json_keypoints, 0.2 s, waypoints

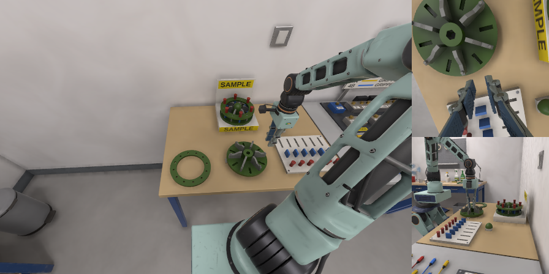R 430 -189 908, 0 0 -100, 100 1 0, 22. Base. Camera -3 130 1462, 65 -4 -76, -6 -100 0
{"arm": {"points": [430.1, -189.8, 1028.0, 409.4, -189.5, 908.0, 451.4, -189.1, 908.1]}, "base": [0.0, 0.0, 0.000]}

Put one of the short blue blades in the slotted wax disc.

{"arm": {"points": [424.8, -211.4, 1029.0, 405.2, -204.8, 909.0, 444.7, -219.2, 909.1]}, "base": [-0.1, -0.1, 0.000]}
